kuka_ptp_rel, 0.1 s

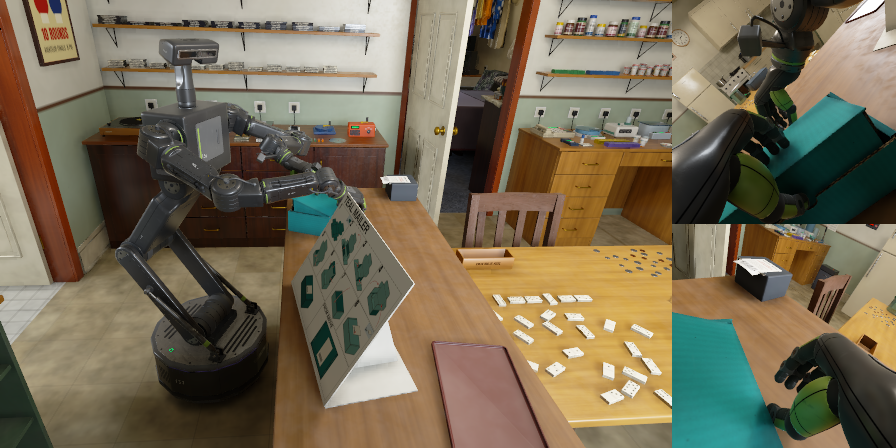R joints 71 18 -66 59 93 -52 -13, 628 1 938, -11 34 -93, 70 69 17, 25, tips 16 26 124, 21 66 125, 4 66 125, -13 67 122, -28 68 109. L joints 67 25 -76 123 17 -93 75, 477 5 983, 34 -6 -94, -92 16 -35, 56, tips 16 -11 125, 21 -82 126, 3 -83 126, -13 -76 122, -27 -75 109. Torso joints 414. Base. Camera 927 -1284 1538, -23 87 -44, 96 27 3

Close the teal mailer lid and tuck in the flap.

R: PTP_REL {A1 1.79, A2 0.62, A3 -0.72, A4 0.23, A5 0.52, A6 -2.62, A7 -2.31}
R: GRIP(31.7)
R: SET_thumb({thumb_x -0.8, thumb_y -1.2, thumb_z 0.1})
R: SET_index({index_x 0.0, index_y 1.1, index_z 0.0})
R: SET_middle({middle_x 0.0, middle_y 1.4, middle_z 0.0})
R: SET_ring({ring_x 0.0, ring_y 1.3, ring_z 0.0})
R: SET_little({little_x 0.0, little_y 1.7, little_z 0.0})
L: PTP_REL {A1 0.05, A2 0.03, A3 0.24, A4 0.22, A5 0.92, A6 -0.38, A7 -0.20}
L: GRIP(58.2)
L: SET_thumb({thumb_x 0.3, thumb_y 1.4, thumb_z 0.0})
L: SET_index({index_x 0.0, index_y -1.0, index_z 0.0})
